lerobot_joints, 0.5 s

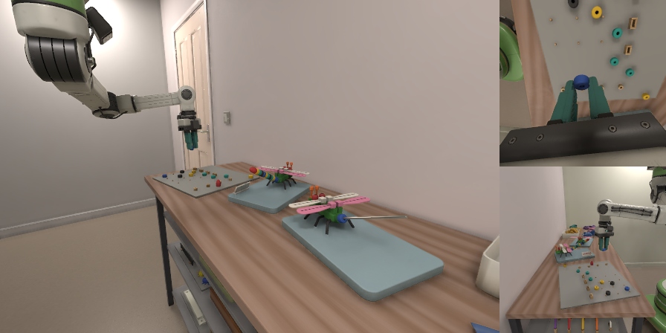R joints -65 74 84 99 -77 -95 54, 780 93 180, 1 -7 -100, 100 5 0, 22. Torso joints 517. Base. Camera 153 -771 325, 75 62 -23, 64 -77 -1
{"j1.pos": -64.5, "j2.pos": 73.5, "j3.pos": 84.5, "j4.pos": 98.6, "j5.pos": -77.5, "j6.pos": -95.3, "j7.pos": 54.5, "grip.pos": 23, "t1.pos": 517.2, "forward.pos": 0.0, "left.pos": 0.0, "turn_left.pos": 0.0}

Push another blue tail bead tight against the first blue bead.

{"j1.pos": -55.9, "j2.pos": 79.8, "j3.pos": 82.5, "j4.pos": 95.7, "j5.pos": -76.8, "j6.pos": -101.0, "j7.pos": 48.7, "grip.pos": 15, "t1.pos": 517.1, "forward.pos": 0.0, "left.pos": 0.0, "turn_left.pos": 0.0}
